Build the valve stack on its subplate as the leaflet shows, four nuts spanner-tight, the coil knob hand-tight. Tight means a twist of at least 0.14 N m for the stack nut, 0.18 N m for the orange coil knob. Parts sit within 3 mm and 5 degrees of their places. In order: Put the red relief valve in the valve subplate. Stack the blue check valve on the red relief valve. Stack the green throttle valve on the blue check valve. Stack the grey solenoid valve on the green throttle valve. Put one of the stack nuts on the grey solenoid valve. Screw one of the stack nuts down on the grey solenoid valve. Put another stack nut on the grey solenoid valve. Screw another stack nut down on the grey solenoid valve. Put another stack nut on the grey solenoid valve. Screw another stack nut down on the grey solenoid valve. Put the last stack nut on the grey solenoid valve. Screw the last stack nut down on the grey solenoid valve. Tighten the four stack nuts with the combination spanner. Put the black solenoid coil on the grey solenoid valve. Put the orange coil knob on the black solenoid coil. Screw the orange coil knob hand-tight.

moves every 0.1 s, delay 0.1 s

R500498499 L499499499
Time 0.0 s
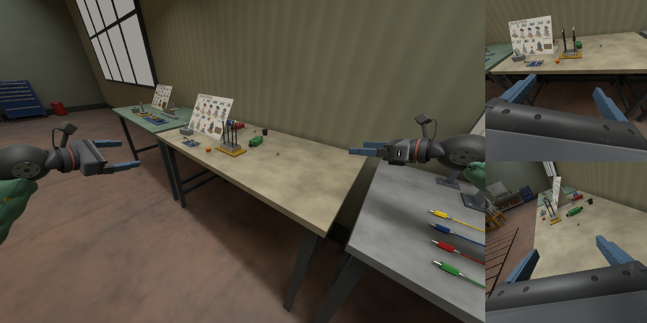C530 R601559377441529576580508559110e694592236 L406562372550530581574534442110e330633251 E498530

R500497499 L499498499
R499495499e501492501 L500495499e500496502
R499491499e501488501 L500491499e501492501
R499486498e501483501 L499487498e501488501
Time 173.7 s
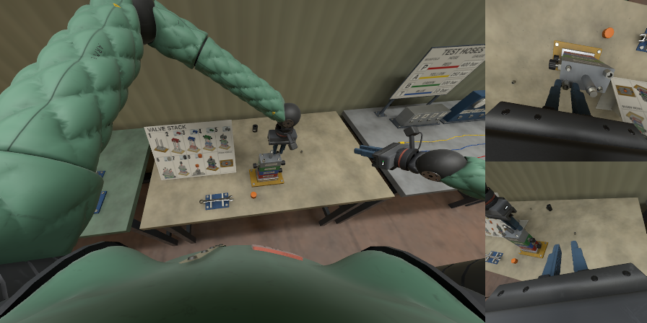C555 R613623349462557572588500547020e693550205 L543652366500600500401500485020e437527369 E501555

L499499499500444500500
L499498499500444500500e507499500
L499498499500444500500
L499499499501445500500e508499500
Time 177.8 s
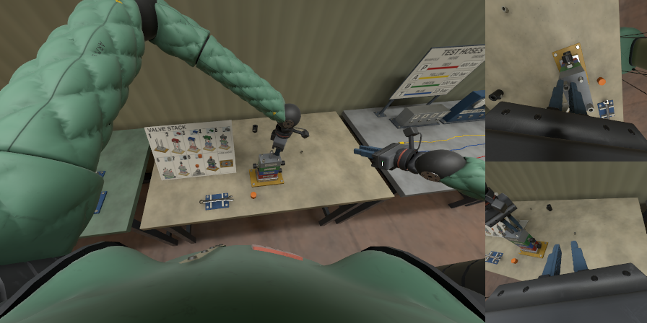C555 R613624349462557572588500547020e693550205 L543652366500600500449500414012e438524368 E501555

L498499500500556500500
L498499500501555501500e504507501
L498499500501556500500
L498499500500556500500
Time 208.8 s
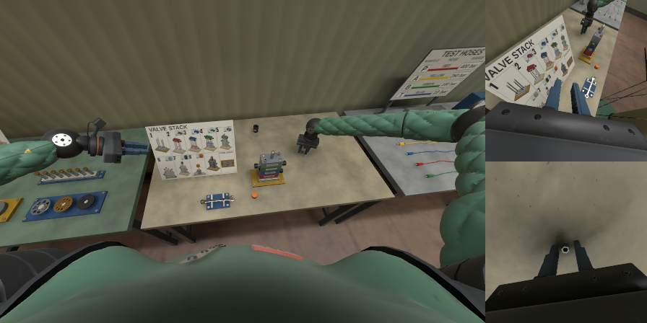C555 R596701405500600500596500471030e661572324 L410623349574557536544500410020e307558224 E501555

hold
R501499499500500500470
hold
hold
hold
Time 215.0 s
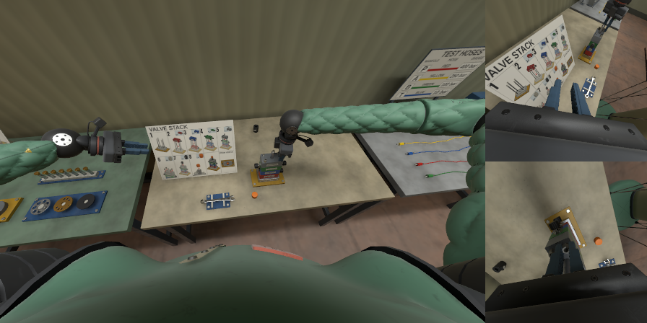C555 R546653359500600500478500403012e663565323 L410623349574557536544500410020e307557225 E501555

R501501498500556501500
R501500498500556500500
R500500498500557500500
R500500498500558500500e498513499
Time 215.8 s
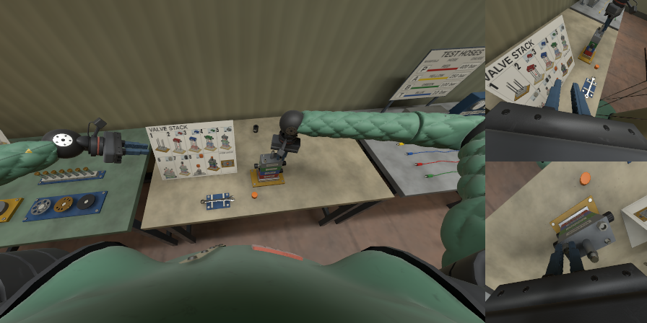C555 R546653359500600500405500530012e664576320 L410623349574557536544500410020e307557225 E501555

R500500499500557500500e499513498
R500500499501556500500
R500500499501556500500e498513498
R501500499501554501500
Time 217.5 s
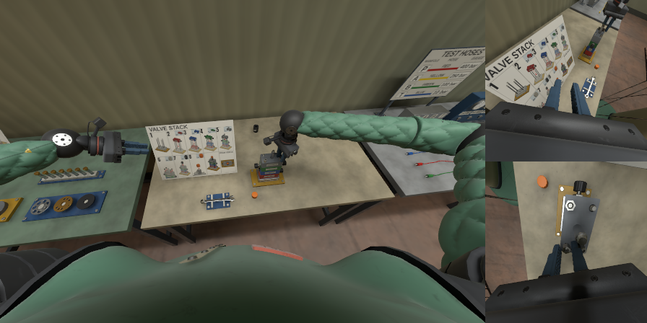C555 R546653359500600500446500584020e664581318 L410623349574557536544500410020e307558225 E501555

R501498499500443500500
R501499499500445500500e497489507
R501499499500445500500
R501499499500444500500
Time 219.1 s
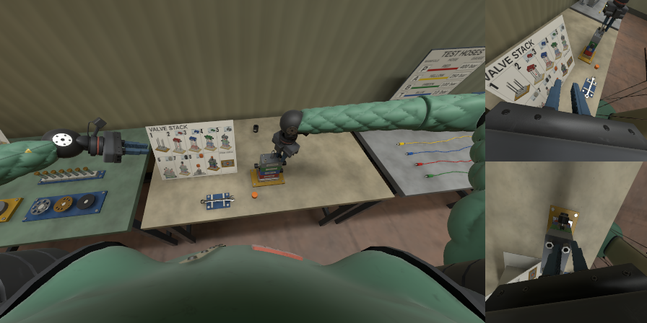C555 R546653359500600500564500423020e662561325 L410623349574557536544500410020e307557225 E501555

R501499499500445500500
R501499499500445500500e495487507
R501499499500444500500
R501498499500445500500
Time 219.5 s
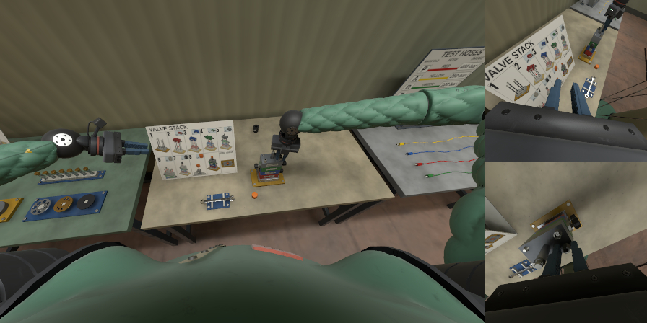C555 R546653359500600500600500493020e661556327 L410623349574557536544500410020e307558225 E501555

R501499498500447500500
R501499499500465500500e495491506
R501499499500486500500
hold
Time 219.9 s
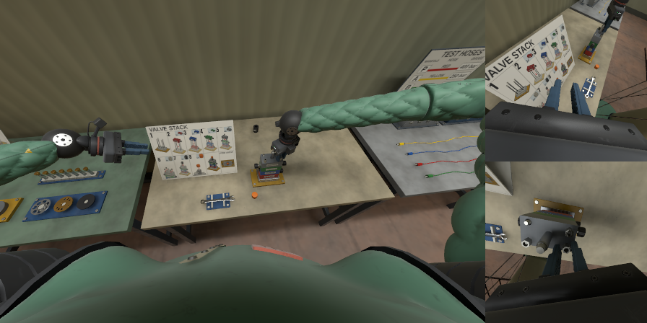C555 R546653359500600500585500552020e660552328 L410623349574557536544500410020e307557225 E501555

hold
R501498499500500500480
hold
hold
hold
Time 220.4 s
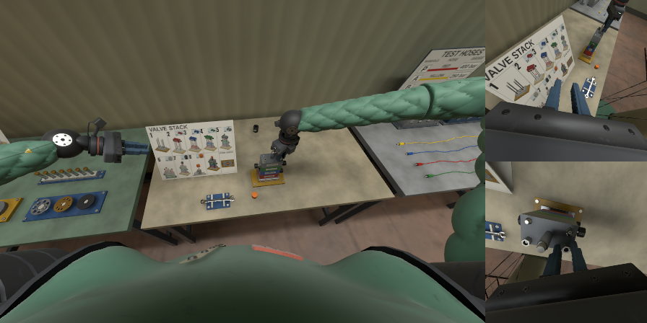C555 R546653359500600500585500553012e659551328 L410623349574557536544500410020e307557224 E501555

R501499499500501501500
R501499499500505501500
R501499499501512500500
R501499499501529500500
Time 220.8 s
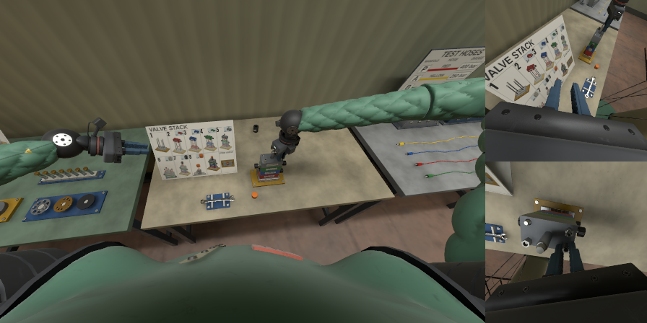C555 R546653359500600500587500548012e660551328 L410623349574557536544500410020e307557224 E501555

R501499499500545500500
R501499499500553500500e499511500
R501499499500555500500
R501499499500556500500
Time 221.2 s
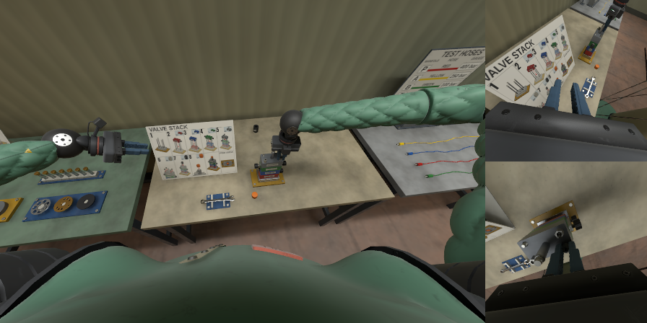C555 R546653359500600500599500486012e661555327 L410623349574557536544500410020e307558224 E501555

R501499499500556500500e500512499
R501499499500555500500
R501499499500556500500
R501499499500555500500e499512499
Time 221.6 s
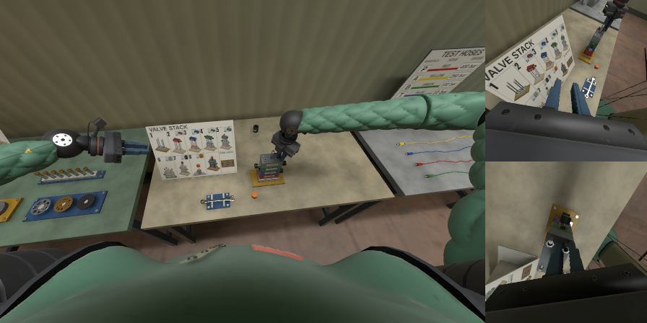C555 R546653359500600500558500418012e662560325 L410623349574557536544500410020e307557224 E501555

R501499499500556500500
R501500499500556500500
R501499499500556500500e499512499
R501500499500556500500
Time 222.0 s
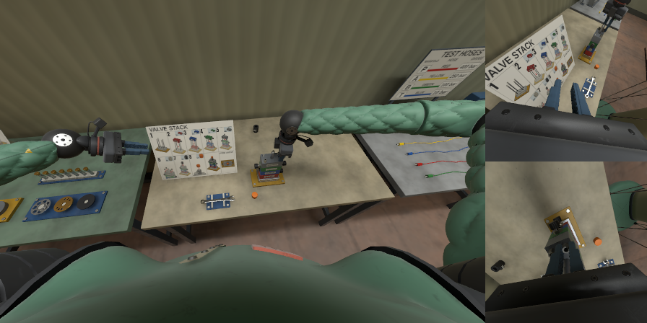C555 R546653359500600500480500402012e663566323 L410623349574557536544500410020e307557225 E501555

R501500499500556500500
R501500499501555500500e498512499
R501500499501555500500
R501500499500557500500
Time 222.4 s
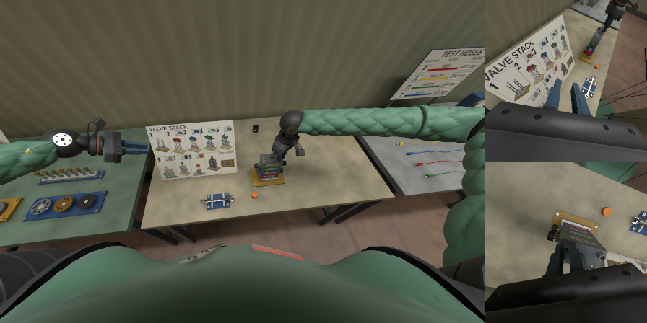C555 R546653359500600500415500447012e664570322 L410623349574557536544500410020e307558225 E501555

R501500499500557500500e498512499
R501500499500556500500
R501500499500556500500
R501500499500556500500e498513498
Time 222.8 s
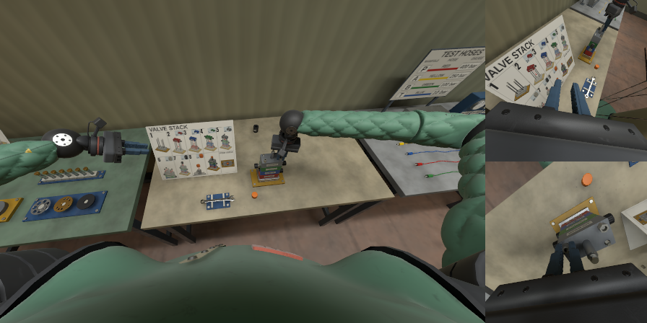C555 R546653359500600500403500526012e664575320 L410623349574557536544500410020e307557225 E501555

R501500499501557500500
R501500499501557500500e498513498
R501500499500558500500
R501500499500556500500e498513498
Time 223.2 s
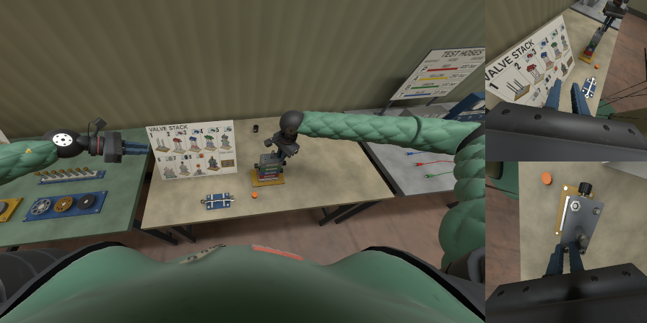C555 R546653359500600500465500594012e664582318 L410623349574557536544500410020e307557225 E501555

R501500499501536500500
R501500499501515500500
hold
R501500499500500500500
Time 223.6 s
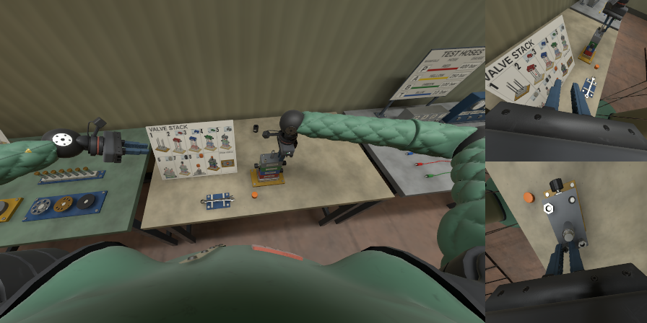C555 R546653359500600500497500600012e664583317 L410623349574557536544500410020e307557225 E501555

hold
R501500499500500500510
R501500499500500500508
hold
hold
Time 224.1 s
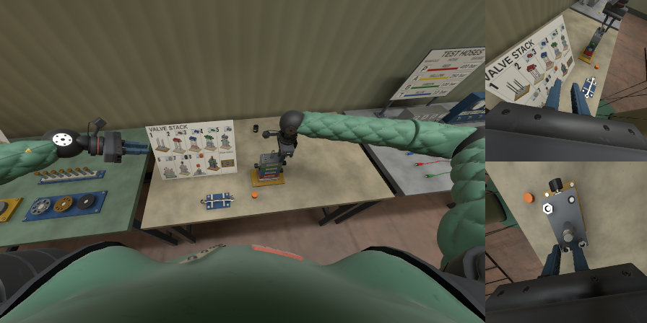C555 R546653359500600500497500600022e664584317 L410623349574557536544500410020e307557225 E501555

R500498498500499501500
R501498498500494501500
R501498499500487500500
R501499499501470500500
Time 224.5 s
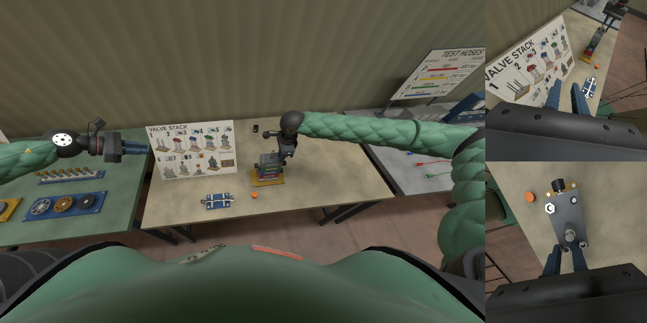C555 R546653359500600500491500600020e664583316 L410623349574557536544500410020e307558225 E501555

R501499499501453500500e497489507
R501499499500445500500
R501498499500443500500
R501500499500442500500e496488508
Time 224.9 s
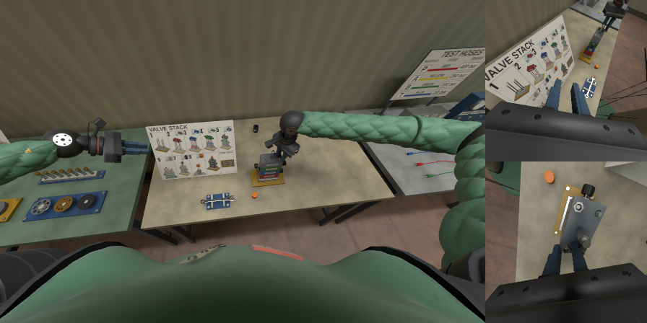C555 R546653359500600500431500572020e664580318 L410623349574557536544500410020e307557225 E501555

R501499499500444500500
R501499499500444500500
R501499499500444500500e496490507
R501498499500444500500
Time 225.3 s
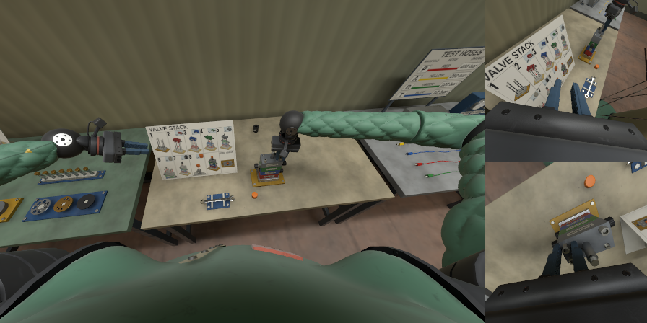C555 R546654359500600500401500488020e664574320 L410623349574557536544500410020e307557225 E501555

R501498499500444500500e495488508
R501499498500444500500
R501499499500444500500e495488508
R501499499500444500500
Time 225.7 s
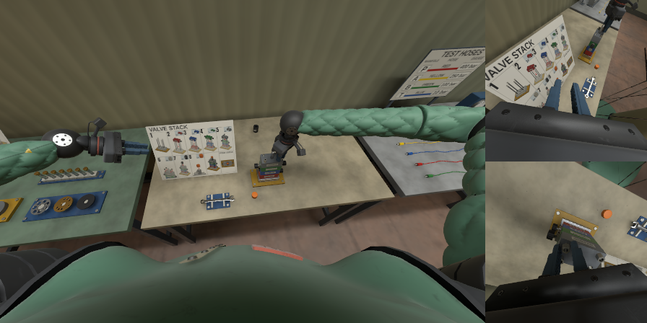C555 R546654359500600500433500426020e664570322 L410623349574557536544500410020e307557225 E501555

R501498499500444500500e495487508
R501499498500444499500
R501498499500444500500
R501499499500445500500e494491507
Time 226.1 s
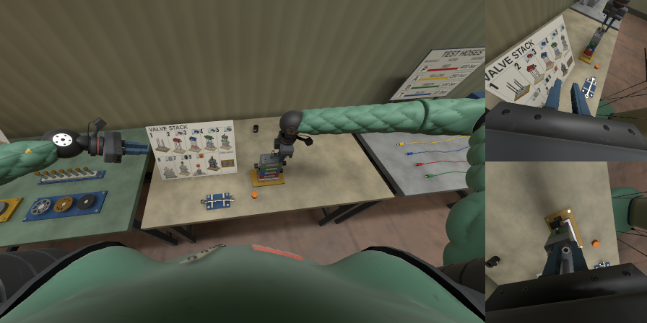C555 R546654359500600500508500400020e663564324 L410623349574557536544500410020e307557225 E501555

R501499499500445500500
R501499499500446500500e495489507
R501499499500444500500
R501498499500445500500e495488507
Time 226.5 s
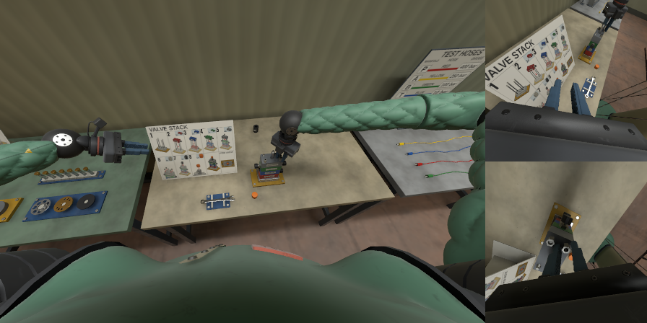C555 R546654359500600500578500437020e662560325 L410623349574557536544500410020e307558225 E501555

R501499499500444500500
R501499499500444501500e495488506
R501499499500445501500
R501498499500447500500
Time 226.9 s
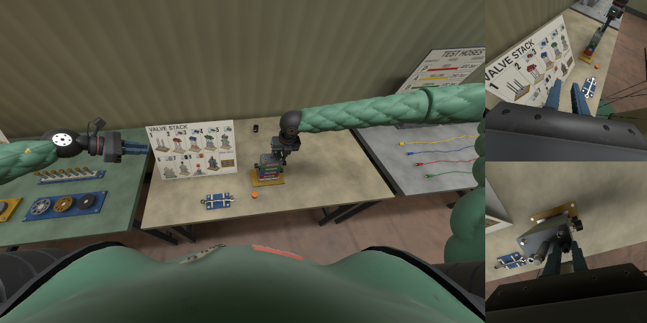C555 R546654359500600500599500514020e661555327 L410623349574557536544500410020e307558224 E501555

R501499499500465500500
R501499499500486500500
hold
hold
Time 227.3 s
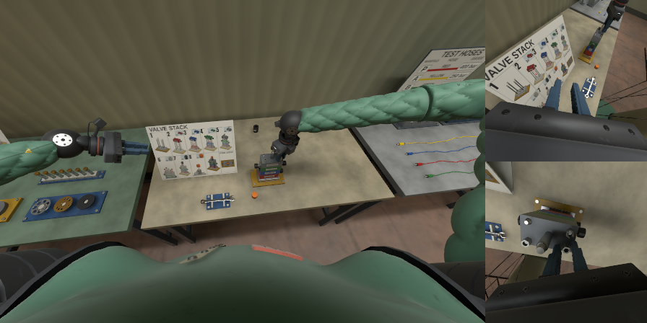C555 R546654359500600500585500553020e660552328 L410623349574557536544500410020e307557225 E501555

R501498498500501500480
hold
R501499499
hold
hold
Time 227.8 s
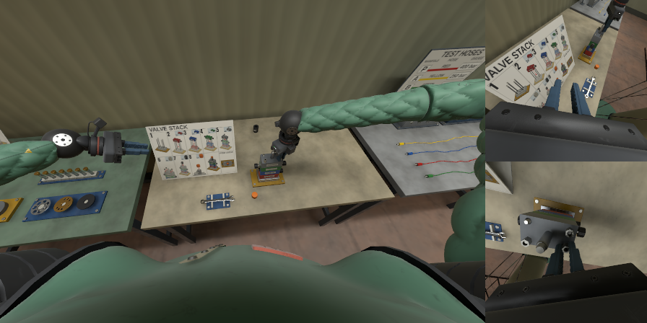C555 R546653359500600500585500553012e660552328 L410623349574557536544500410020e307557225 E501555

R501499499501505500500
R501499499501512500500e496502503
R501499499500528500500
R500500499500545501500e499509500
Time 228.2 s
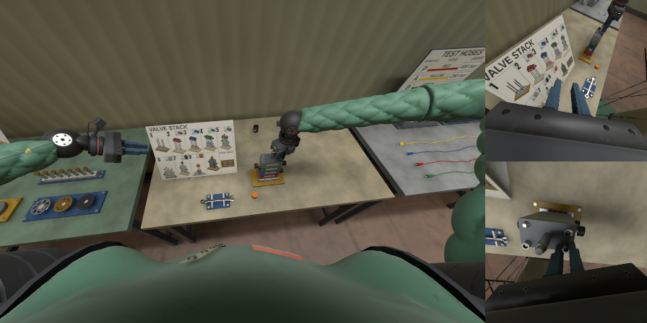C555 R546653359500600500591500541012e660552328 L410623349574557536544500410020e307557225 E501555

R500500499500554500500
R501500499500555500500
R501500499501555500500e502513498
R501500499501556500500
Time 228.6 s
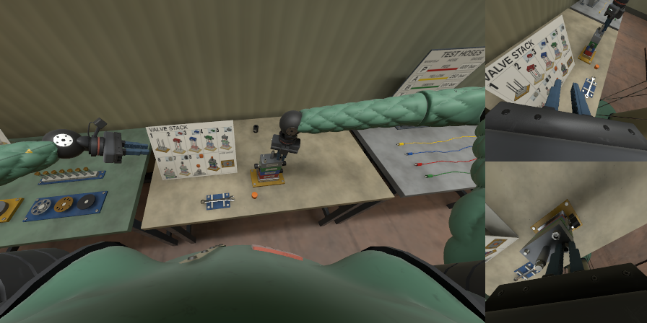C555 R546653359500600500590500456012e661558326 L410623349574557536544500410020e307557225 E501555

R501500499500555500500
R501500499500556500500e500511499
R501500499500556500500
R501500499500556500500
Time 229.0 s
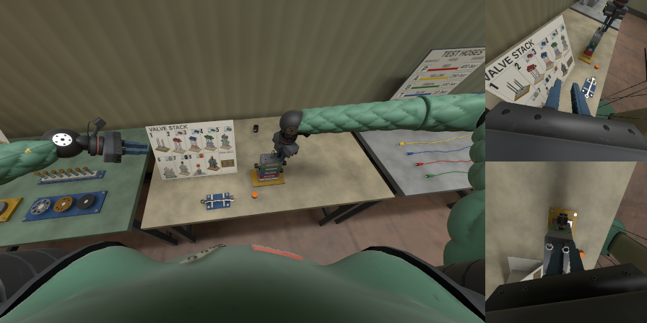C555 R546653359500600500539500408012e662562325 L410623349574557536544500410020e307558224 E501555

R501500499500556500500e500514498
R501500499501555500500
R501500499501555500500e500513498
R501500499500556500500
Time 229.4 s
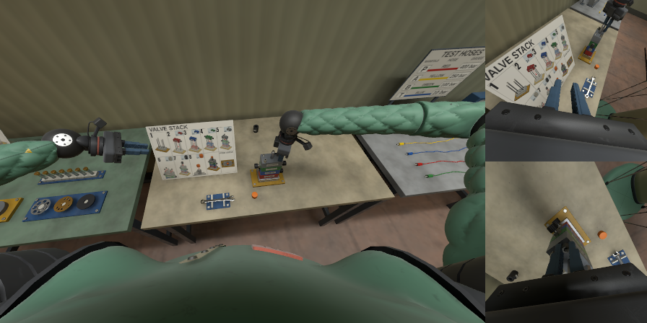C555 R546653359500600500460500408012e663567323 L410623349574557536544500410020e307557225 E501555

R501500499500556501500e499512498
R501500499500556501500
R501500499500557500500
R501500499500557500500e499513498
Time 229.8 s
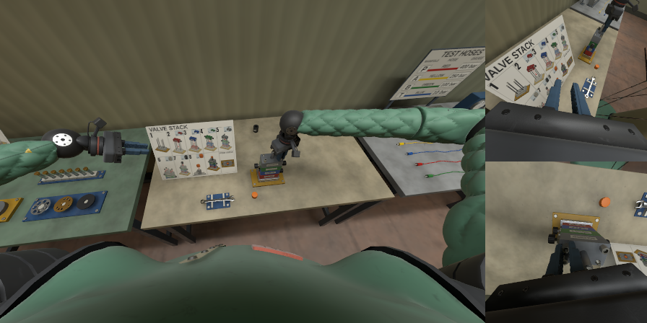C555 R546653359500600500406500466012e664571321 L410623349574557536544500410020e307557225 E501555

R501500499500556500500
R501500498500556500500e498513498
R501500498501556500500
R501500498501556500500e498512498
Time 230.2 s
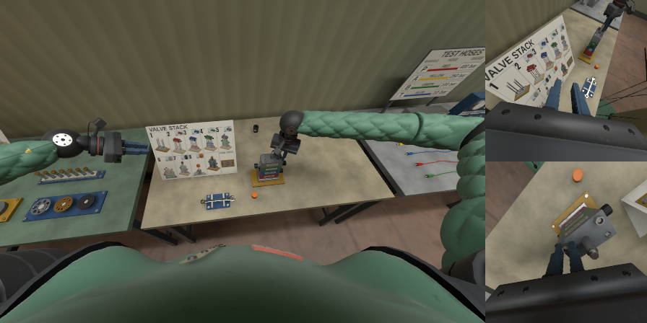C555 R546654359500600500411500546012e664577319 L410623349574557536544500410020e307557225 E501555

R501500499500555500500
R500500499500556500500
R500500499500555500500e498514498
R500500499500540501500
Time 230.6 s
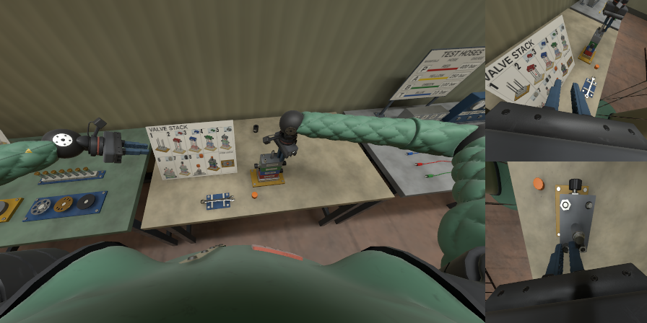C555 R546654359501600500472500596012e664582317 L410623349574557536544500410020e307557225 E501555

R500500499501518501500
hold
R500500499500500500500
hold
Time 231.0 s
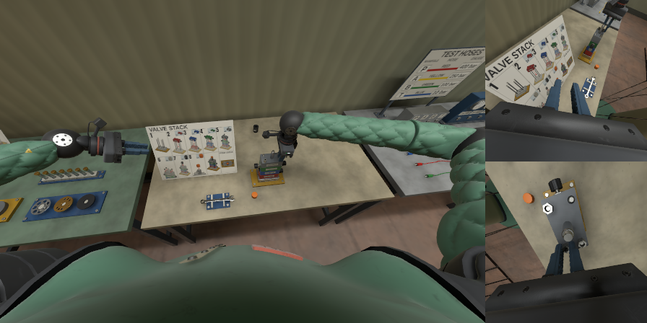C555 R546654359500600500498500600012e664584317 L410623349574557536544500410020e307557225 E501555

R500500499500499500510
R500500499500499500508
hold
hold
hold
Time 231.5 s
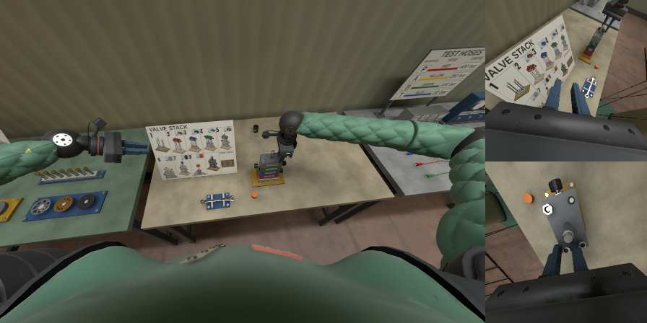C555 R546654359501600500498500600020e664584317 L410623349574557536544500410020e307557225 E501555

R502498498500496501500
R502498498500490501500
R501498499500474500500e498493506
R501499499500456500500
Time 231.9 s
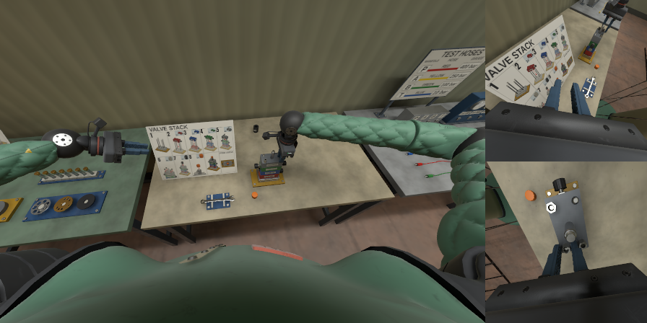C555 R546654359500600500487500599020e664584316 L410623349574557536544500410020e307557225 E501555

R501499500500445500500e497488508
R501499499500442500500
R501498499500442500500e497487508
R501499499500443500500
